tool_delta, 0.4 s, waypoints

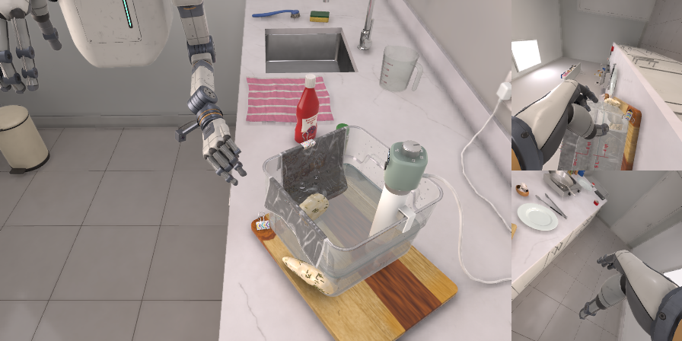R -308 249 494, 0 100 0, 7 0 -100, 96, tips 15 -12 123, 21 106 124, 4 106 125, -13 107 122, -28 104 102. L -54 605 619, 64 61 -47, 23 44 87, 32, tips 15 -14 125, 15 -79 125, 7 -43 74, -10 -40 66, -22 -39 60. Camera 730, -1 69 72, 100 2 0

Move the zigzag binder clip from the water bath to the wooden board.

done
